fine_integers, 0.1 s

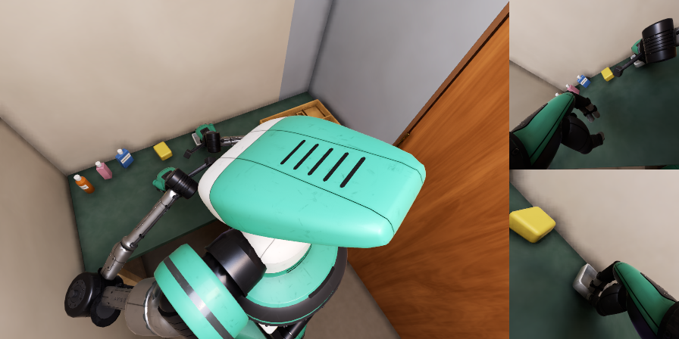R 561 -182 28, 16 -22 -96, 96 -20 20, 0, tips 15 41 123, 21 54 125, 6 54 125, -10 40 63, -21 39 56. L 367 67 179, 0 0 -100, -100 0 0, 27, tips 15 -26 124, 24 -68 125, 6 -67 125, -10 -41 66, -21 -40 60. Base. Camera -62 188 940, 35 -40 -85, -70 -71 4
56061,-18172,2764,22449,17820,-197,0,1541,4132,12296,2149,5426,12492,595,5365,12495,-982,3982,6259,-2127,3938,5642,36660,6665,17861,-22185,22243,43,2651,1520,-2603,12408,2351,-6769,12506,637,-6740,12512,-998,-4069,6592,-2113,-3957,5955,0,0,0

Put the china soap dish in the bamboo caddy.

56002,-18245,4016,22450,17806,-190,0,1954,7261,10627,1964,3634,11644,478,3500,11421,-983,3985,5985,-2027,4036,5477,36649,6664,17867,-22183,22243,40,2662,1509,-2529,12435,2352,-6733,12526,634,-6748,12518,-1000,-4068,6564,-2088,-3959,5969,1,5,0
